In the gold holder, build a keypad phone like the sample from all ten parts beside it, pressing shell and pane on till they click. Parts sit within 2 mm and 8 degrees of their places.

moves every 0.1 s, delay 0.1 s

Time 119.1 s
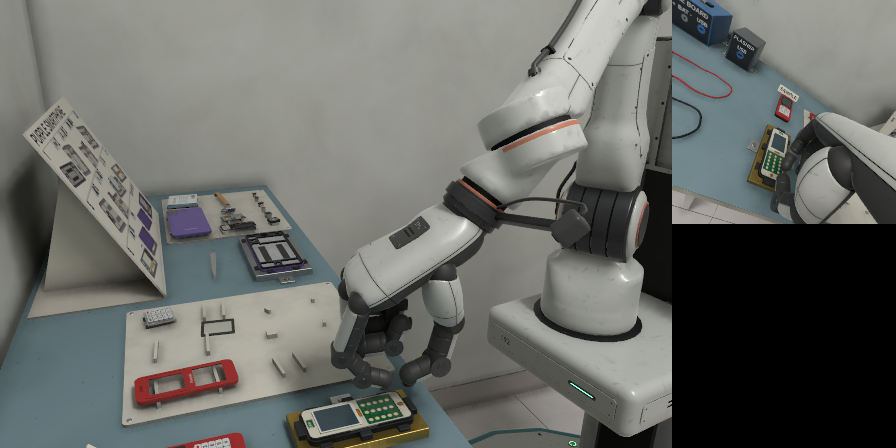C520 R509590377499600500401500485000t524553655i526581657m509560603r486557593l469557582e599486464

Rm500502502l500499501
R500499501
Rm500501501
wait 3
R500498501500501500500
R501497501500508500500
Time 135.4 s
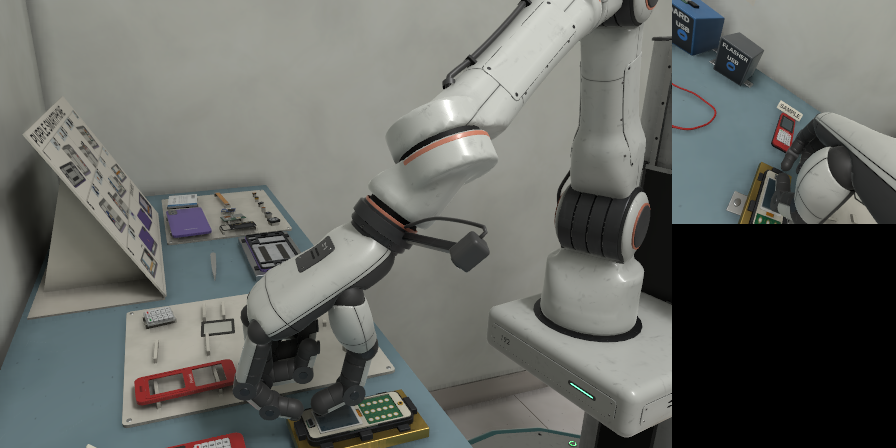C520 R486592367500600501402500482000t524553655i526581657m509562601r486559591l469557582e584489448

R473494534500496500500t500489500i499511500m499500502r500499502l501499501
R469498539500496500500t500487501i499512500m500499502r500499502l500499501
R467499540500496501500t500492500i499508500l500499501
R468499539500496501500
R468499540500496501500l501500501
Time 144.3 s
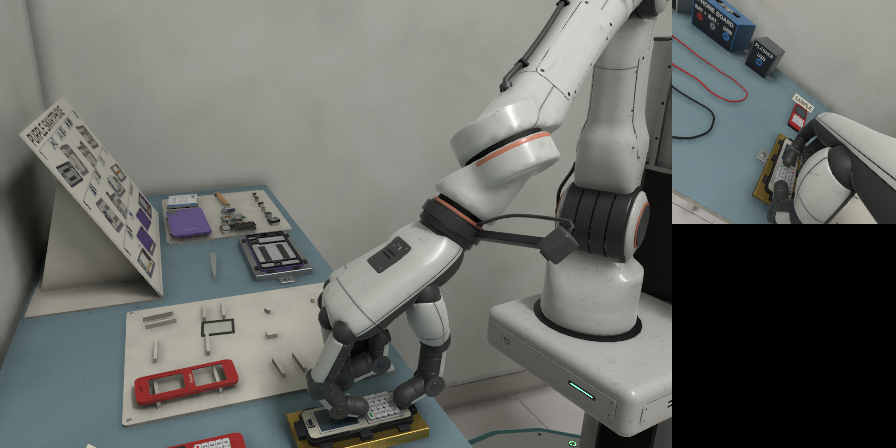C520 R504594371500600501405500470013t524542655i525590657m509563592r486560581l469559574e594487458

R500495501t500499500
R499491501500502501500
R493488503500508501500t500500499i499501500m500499505r500499503l500499502
R486489505500514500500t500499500i499503499m500499508r500497505l500499505
R481493506500517500500t499493500i499508499m500499510r500499509l500499504
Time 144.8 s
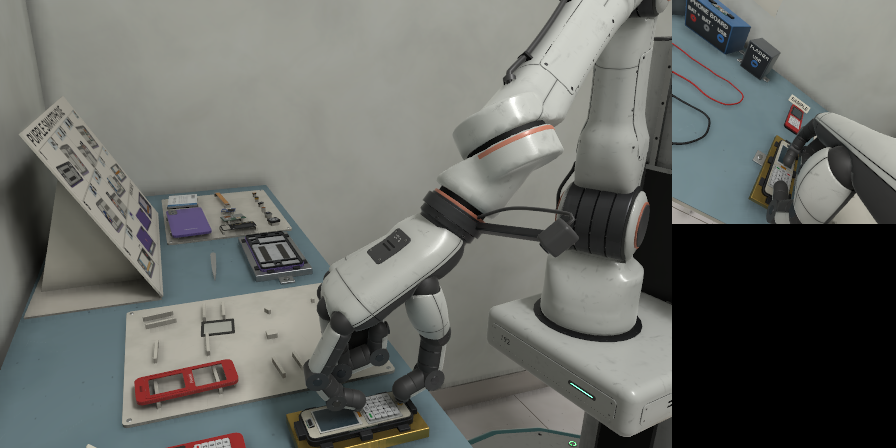C520 R504592371499600501404499473015t524541655i525591657m509563592r486559582l469558574e595486459

R479497507500518500500t499490501i499509499m500500508l502497505
R479499507501518500500t499492500i499507500r500501505l501498505
R479500507501518500500m500500503r500500503l501499505
R479500507501517501500
R479500507501517501500l500500502
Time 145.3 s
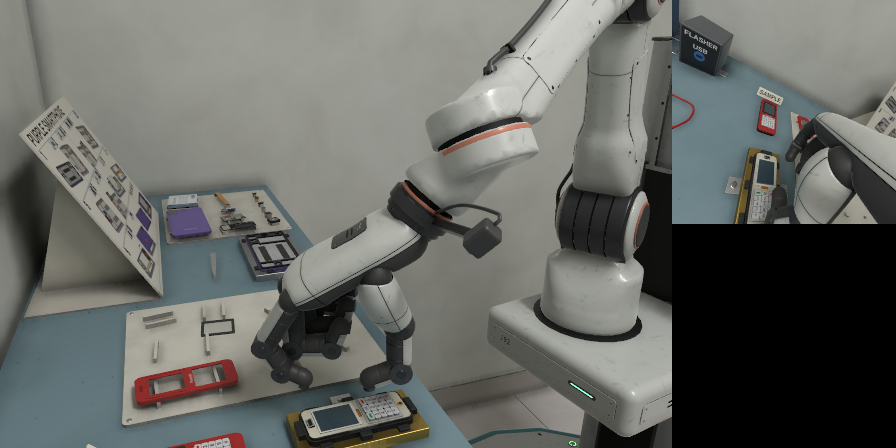C520 R493589374500600500400500505028t523532655i523601656m509562604r486558592l470555582e588488451

R479499507501517501500
R481500507500516501500
R488500505500511500500
hold
hold
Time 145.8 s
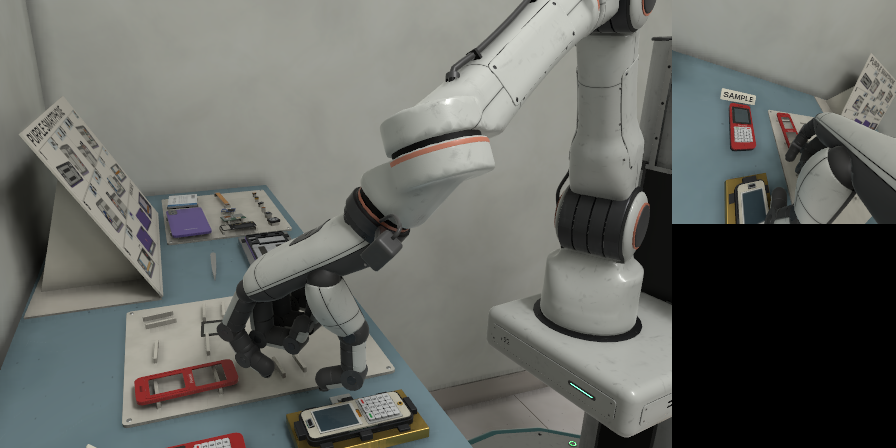C520 R482589378500600501407500536029t523531655i523601657m509562605r486557593l469555584e580491443

hold
R497499502500507501500
R491499504500515500500
R485500505500518500500
R479500508500518500500
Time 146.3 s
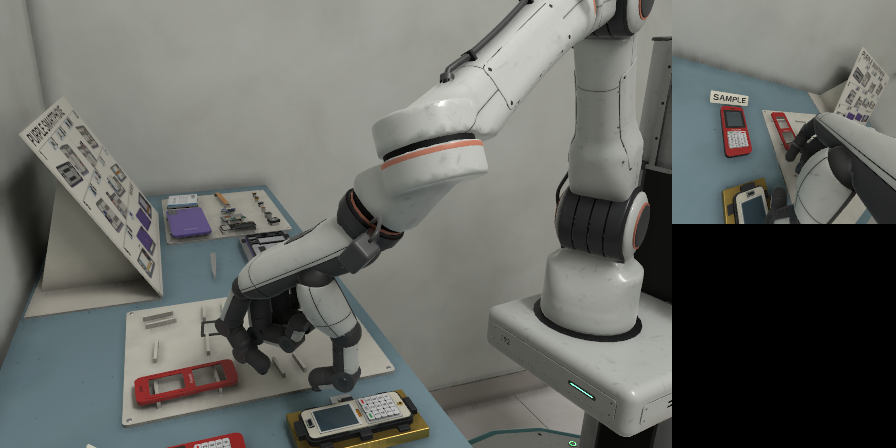C520 R480589378500600501411499546029t523531655i523601657m509562605r486557593l469555584e578493440

R477499509500518500500
R477499509500518500500
R477499509500518500500
R477500509500518500500
R477501509500518500500
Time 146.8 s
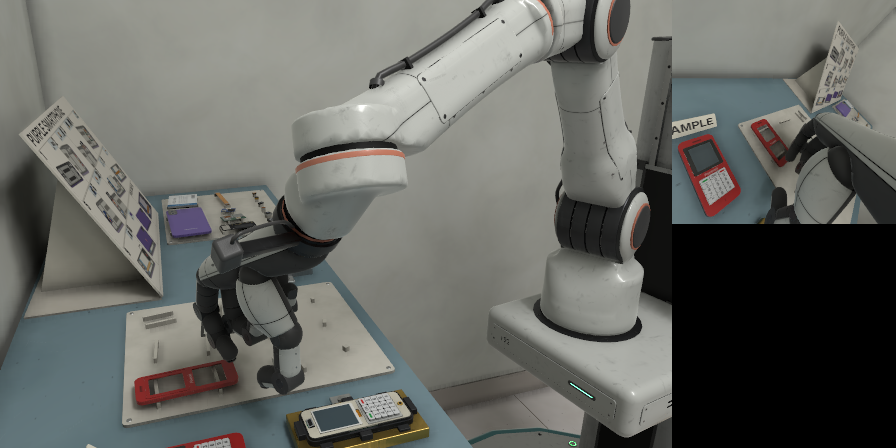C520 R468589382500600501432500574029t523531655i523601657m509562605r486557593l469555584e566500432

R477502509501518501500
R478503508500518501500
R480504507500516500500
R488502505500510500500
hold
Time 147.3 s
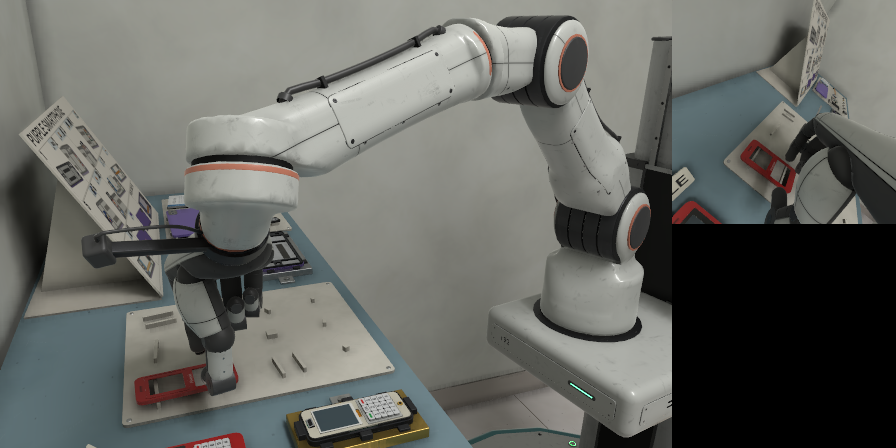C520 R457590386500600500458500591029t523531655i523601657m509562605r486557593l469555584e552513424

hold
hold
R492503502
R485506503
R486509503
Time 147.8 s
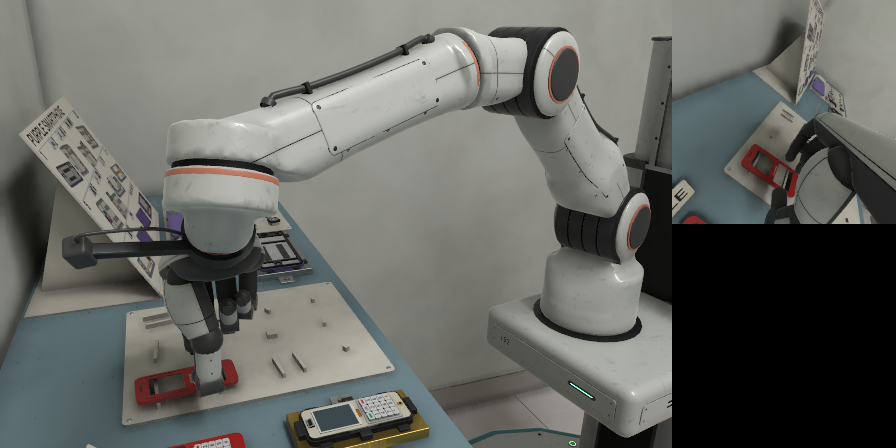C520 R455591386500600501463499593029t523531655i523601657m509562605r486557593l469555584e550515423

R492509502
R497507501
R499505501
hold
hold
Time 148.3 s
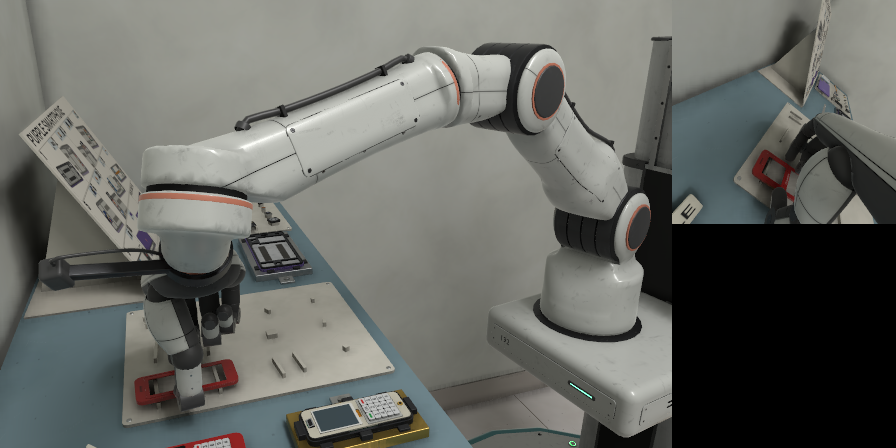C520 R449596387500600501463499593029t523531655i523601657m509562605r486557593l469555584e547519422

hold
R501499501t501508500i501495500
hold
Ri501495500
Rt500500499i500499499
Rt499502498i500496498m500500498r500500498l501501498
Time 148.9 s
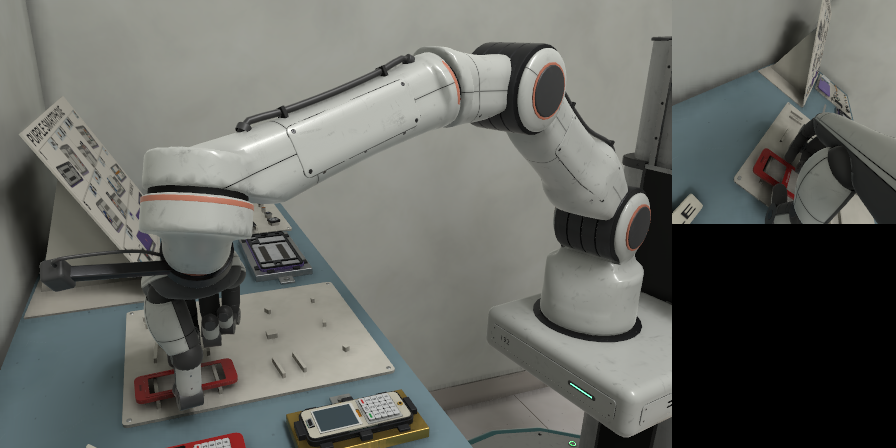C520 R449596387500600501463499593022t524536655i524598657m509562605r486557593l469555584e547518422

Rt500503498m500499495r500500496l501501496
Rr500500496
Ri501496499m500500495r500500496l501501496
Rm500500495r500500496l501501497
Rr500501496l501501497
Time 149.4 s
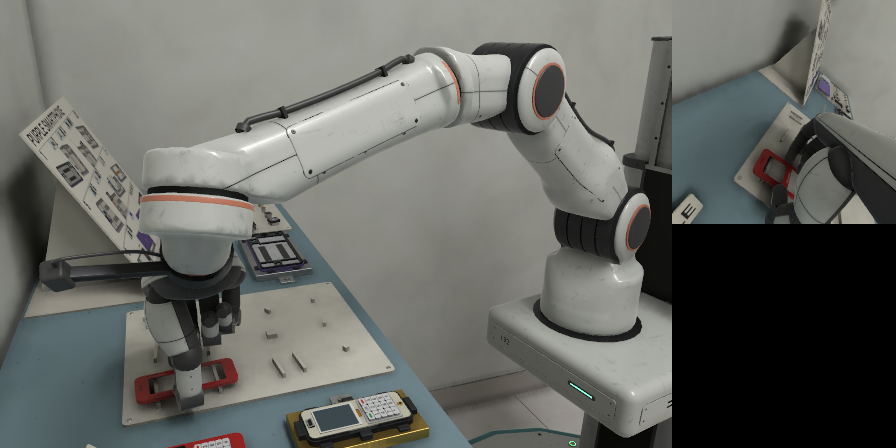C520 R449596387500600501463499593023t524535654i524598656m509561600r486557589l470556580e547519422

Rm500500496r500501496l500501497
R501497501m500501496r500501496l500501497
R501492501
R504487499m500501497r499501498l500501498
R511483497500501500500r499502498
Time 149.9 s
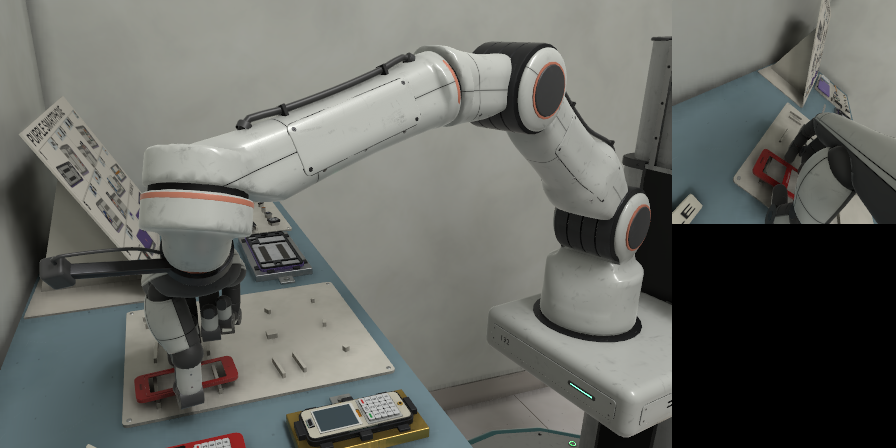C520 R450595387500600501463499593023t524535654i524598656m509562593r486558583l470558575e547518422

R521485494
R530490490500501500500
R536496488
R538498487500501499500
R538499487500502499500
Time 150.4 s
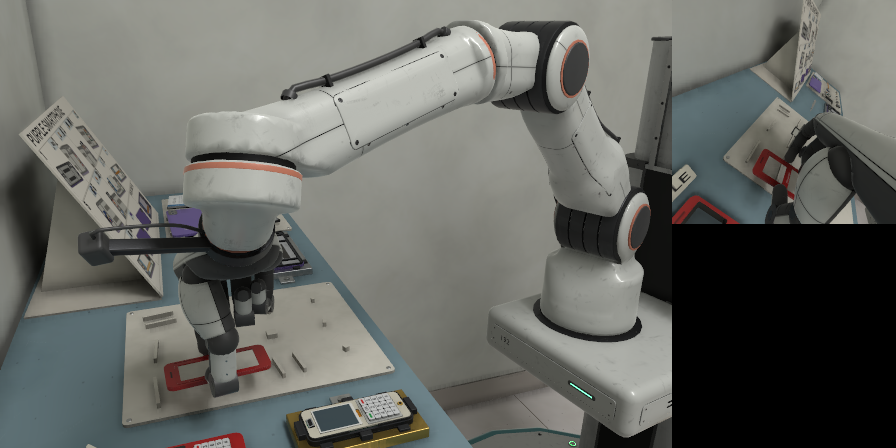C520 R462589383499600500464499593023t524535654i524598656m509563591r485560582l469559574e555512423

R539499487
R538499487500501499500
R538499487500501499500
R538500487
R538500488500501499500
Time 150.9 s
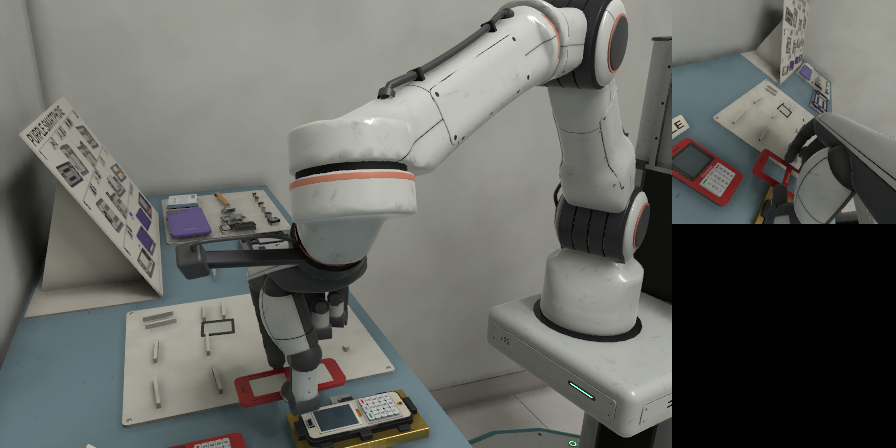C520 R482589375499600500467500594023t524535654i524598656m509563591r485560582l469559574e565506423

R532503490500502499500
R523509493
R512511496500501499500
R505508499
R501503501
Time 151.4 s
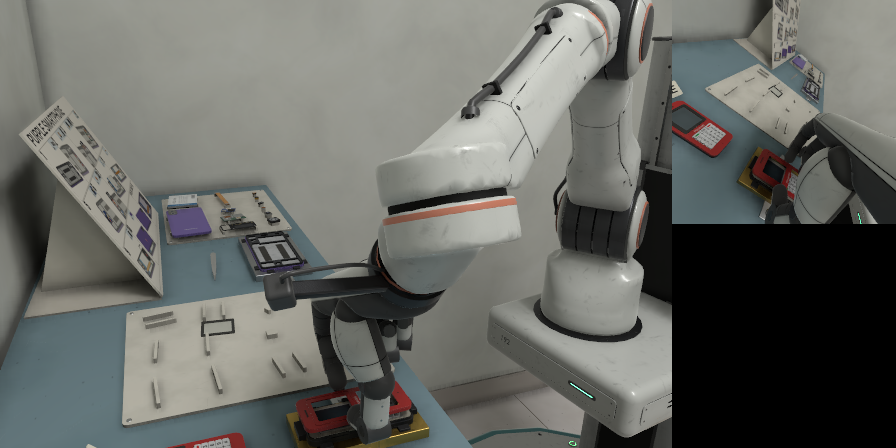C520 R497592370500600501468499595023t524535654i524598656m509563591r485560582l469559574e570504422

hold
hold
hold
hold
R500500502
R500501502
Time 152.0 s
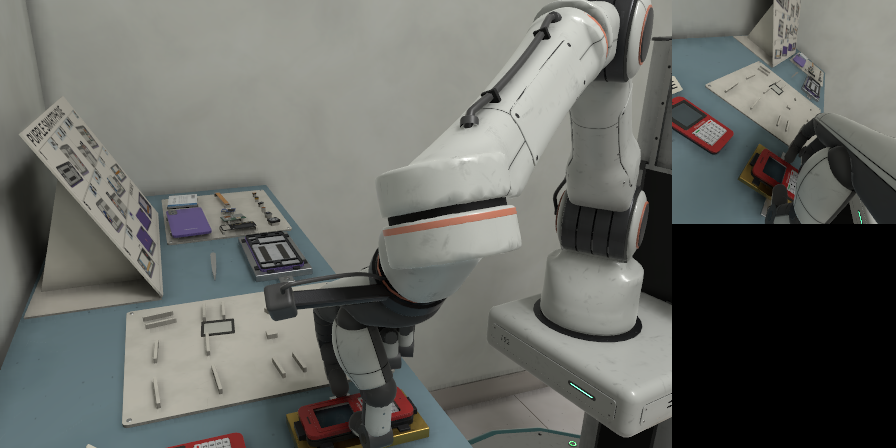C520 R497594369500600500469500595023t524535654i524598656m509563591r485560582l469559574e570504422

Rt501503499i500497499
R501500501t500501500i500499500
R501499501t500499500i500501500
R500496501
R500493501t500501500i500499500m499499514r500497512l501496511
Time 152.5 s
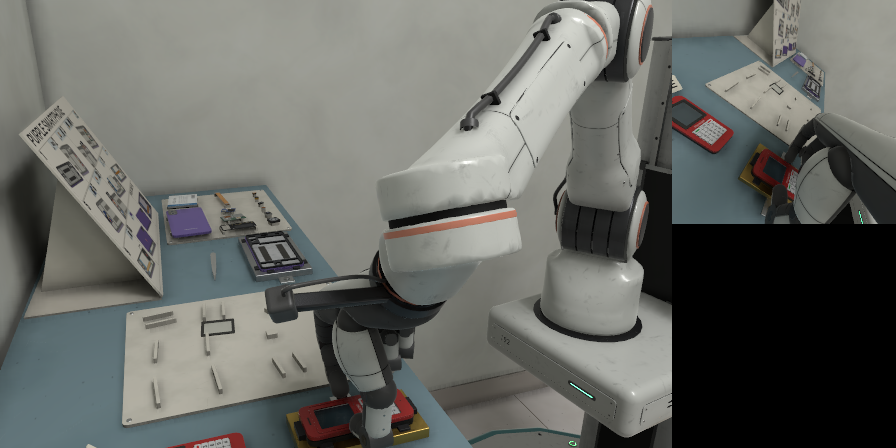C520 R497594370500600501469500595024t524535655i524598656m509563591r485560582l469559574e570504422

R502494502t500504499i500496499m500499512r500498510l501497509
R503497503501500501500t500503500i500498500m500500511r500498510l501498509
R504499503501499501500t500505500i500495500
R504499502501499500500
R504499502501499500500i500495500
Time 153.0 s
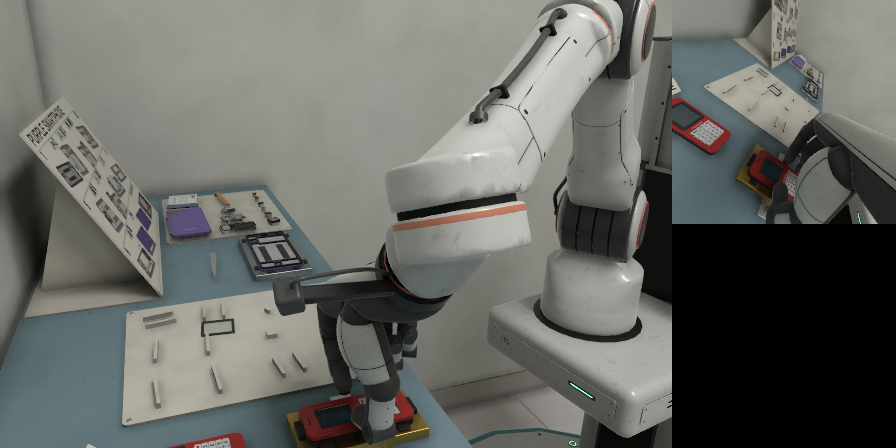C520 R498592370499600501468498595019t524538654i524595656m509562605r486557593l470556585e571503422

R503500502t500502500i500496500
R502500502501500500500
Rt500502500
Rt500499500i500498500l500500499
Rt501502499i501496499m500500497r500501496l500500497
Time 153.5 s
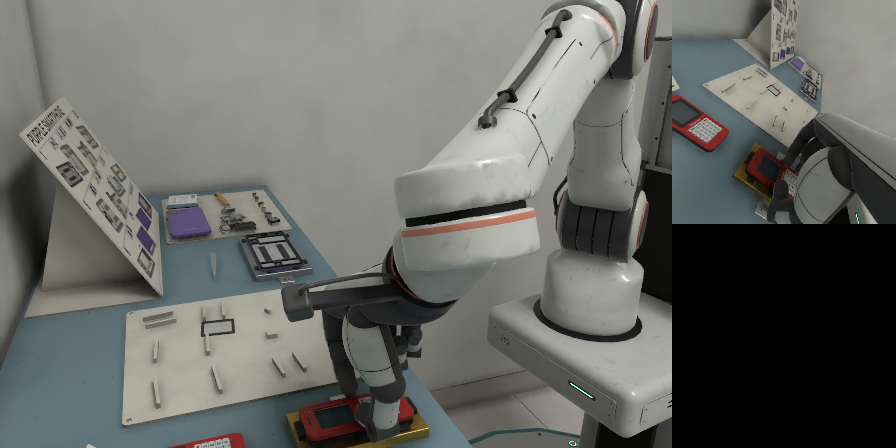C520 R499593370499600503468497595012t524542654i525590657m509562605r486557594l470556585e571503422

Rt500499500i500499500m500500501r500501500l500500499
R500501502t500502500i500501500r500500501l500500501
R500504501
R501505501
R501505501
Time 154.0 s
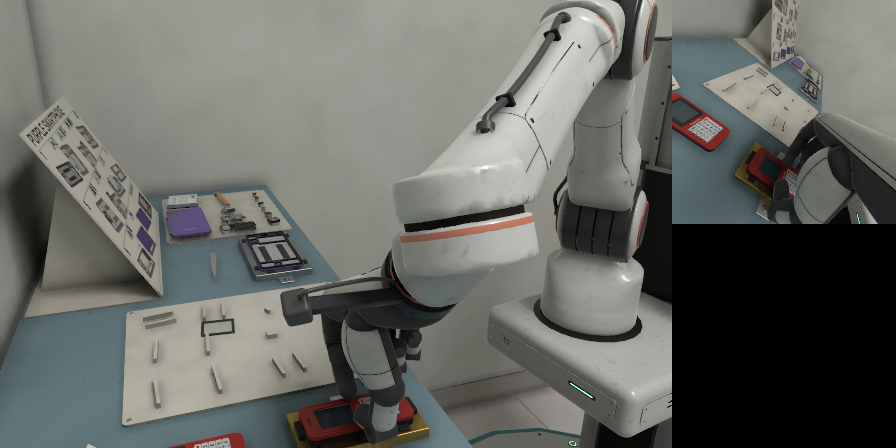C520 R499594370499600503467497595011t524543654i525589656m509562605r486557594l469556585e571503422

R501508502t500500501
R501510502
R501512502
R501515502i499500502
R501517502
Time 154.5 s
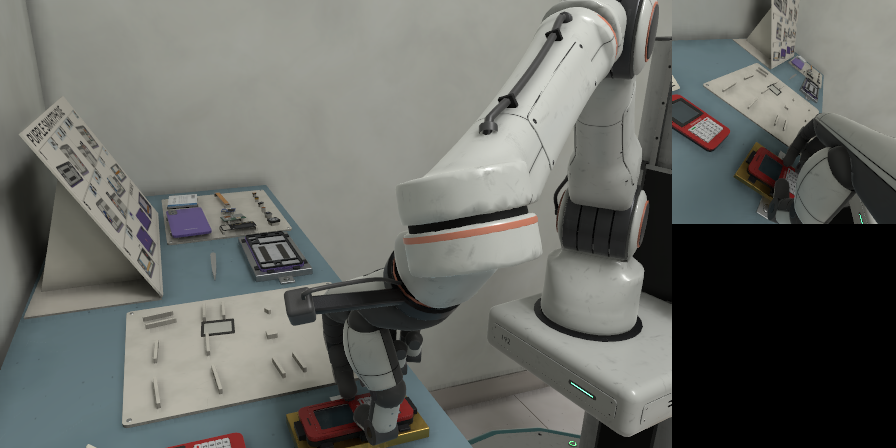C520 R499594370498600502468497595010t524544653i525590655m509562606r486557594l469556585e571503422

R501519502t501500503
R501521501i499500503
R501523502t501500504i499500504
R500523502
Rt502500505i499500505
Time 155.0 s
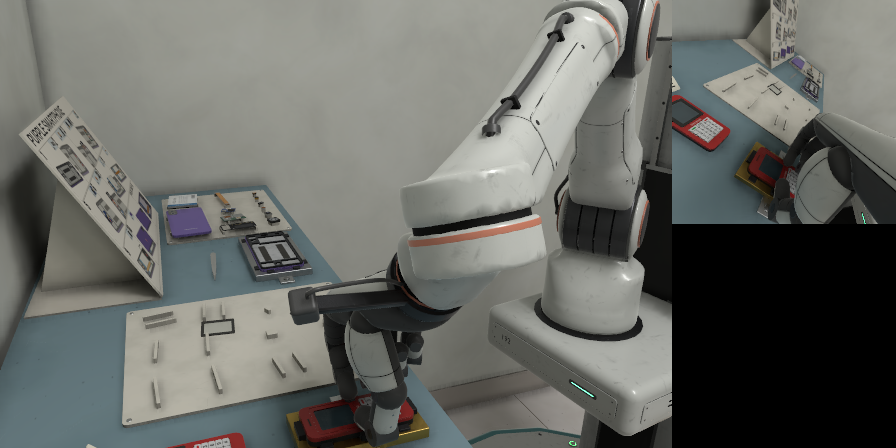C520 R499594370497600502468497595010t524544653i525590654m509562606r486557594l469556585e571503422

hold
hold
Rt502499505i499500505
Rt502499506i499500506
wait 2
R501520502t503498505
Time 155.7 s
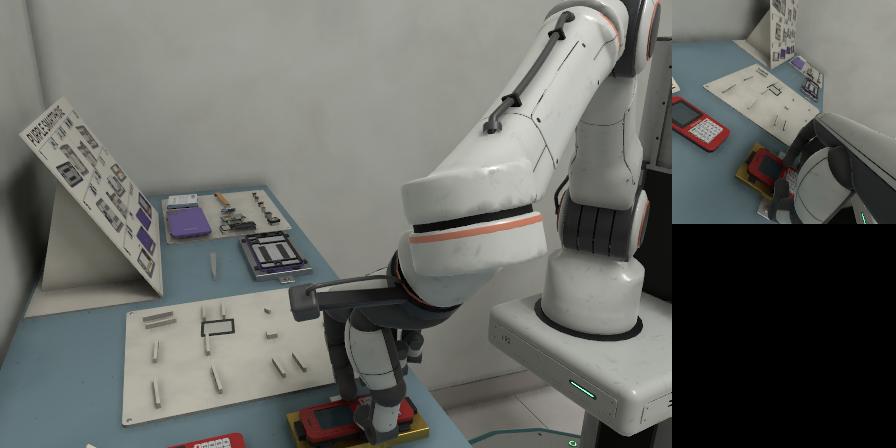C520 R499594370497600502468497595010t524544654i525589656m509562606r486557594l469556585e571503422

R501514502
R501507502
R501500502t503498503i499502503
R500496502
R500492502t502498501i499503501
